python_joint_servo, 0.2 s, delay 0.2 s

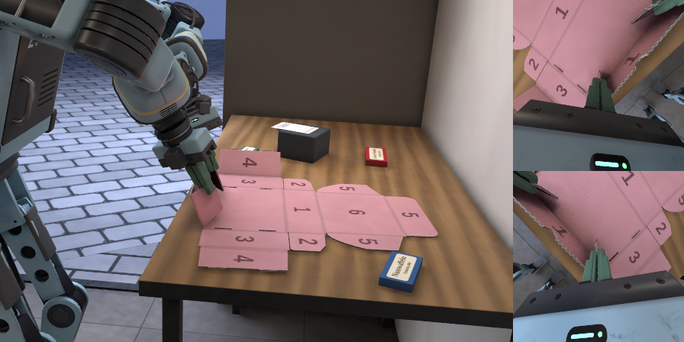R joints 97 26 -119 117 35 -61 48, 421 -65 72, 45 18 -88, 82 -47 33, 2. L joints 83 34 -104 118 33 -67 32, 417 81 70, 44 -19 -88, -84 -43 -33, 2. Torso joints 489. Base. Camera 529 -1164 480, -1 95 -32, 100 3 5
right.servo_j([1.687, 0.461, -2.076, 2.034, 0.617, -1.071, 0.831])
right.gripper.move(0.002)
left.servo_j([1.454, 0.599, -1.819, 2.064, 0.575, -1.165, 0.560])
left.gripper.move(0.002)
torso.move(0.489)
base.move(0.000, 0.000, 0.000)

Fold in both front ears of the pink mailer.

right.servo_j([1.540, 0.531, -1.891, 2.029, 0.535, -1.292, 1.399])
right.gripper.move(0.000)
left.servo_j([1.301, 0.629, -1.633, 2.062, 0.444, -1.336, 1.163])
left.gripper.move(0.000)
